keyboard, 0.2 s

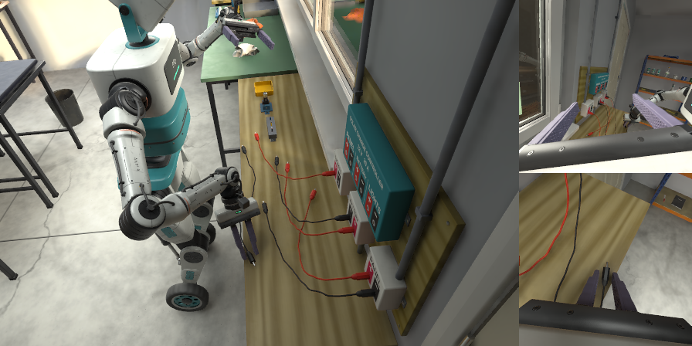R -101 922 624, 19 88 -43, -91 -1 -41, 30. L -55 492 1199, 39 7 -92, -87 -32 -39, 128. Base. Camera 948, -5 68 73, 100 7 0

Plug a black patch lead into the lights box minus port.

R> f6 s2
